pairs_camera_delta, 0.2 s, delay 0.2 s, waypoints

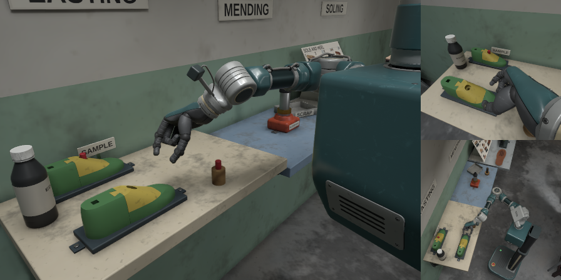R -101 31 678, -36 93 -7, -73 -23 64, 27, tips 15 19 124, 15 79 126, 6 44 75, -10 40 66, -21 39 60. Base. Camera 413, -4 -93 -38

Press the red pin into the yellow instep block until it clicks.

position x=+80 y=-22 z=+55 rotation rx=-8.3 ry=-0.5 rz=+8.4 grip=-7 thumb thumb_x=+0 thumb_y=+3 thumb_z=+0 index index_x=+0 index_y=-8 index_z=+0 middle middle_x=+0 middle_y=+0 middle_z=+0 ring ring_x=+0 ring_y=-1 ring_z=+1 little little_x=+0 little_y=+0 little_z=+0 | base forward=+0 left=-1 turn_left=+0.0
